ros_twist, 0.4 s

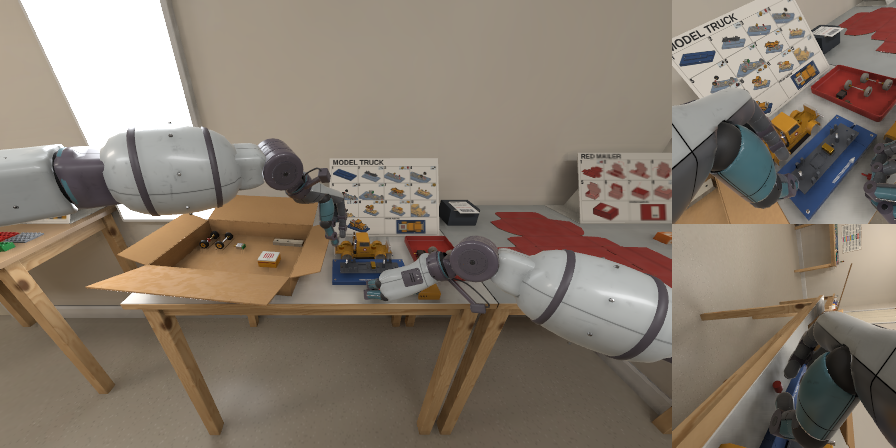R 746 -123 17, 67 22 -71, -31 95 0, 10, tips 24 36 134, 26 80 136, 9 54 93. L 812 -6 145, -11 -24 -96, -90 43 0, 10, tips 22 -36 153, 23 -79 155, 9 -54 93. Base. Head 0 28. Camera 266 0 469, 88 0 -47, 0 -100 0

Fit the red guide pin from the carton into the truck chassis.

right_twist: {linear: {x: -0.001, y: 0.000, z: -0.027}, angular: {x: 0.00, y: 0.00, z: 0.00}}
right_gripper: {position: 0.010}
right_thumb: {thumb_x: 0.000, thumb_y: 0.000, thumb_z: 0.000}
right_index: {index_x: 0.000, index_y: 0.000, index_z: 0.000}
right_middle: {middle_x: 0.000, middle_y: 0.000, middle_z: 0.000}
left_twist: {linear: {x: 0.000, y: 0.000, z: 0.000}, angular: {x: 0.00, y: 0.00, z: 0.00}}
left_gripper: {position: 0.009}
left_thumb: {thumb_x: 0.000, thumb_y: 0.000, thumb_z: 0.000}
left_index: {index_x: 0.000, index_y: 0.000, index_z: 0.000}
left_middle: {middle_x: 0.000, middle_y: 0.000, middle_z: 0.000}
cmd_vel: {linear: {x: 0.000, y: 0.000}, angular: {z: 0.000}}
head: {pan: 0.00, tilt: 0.00}
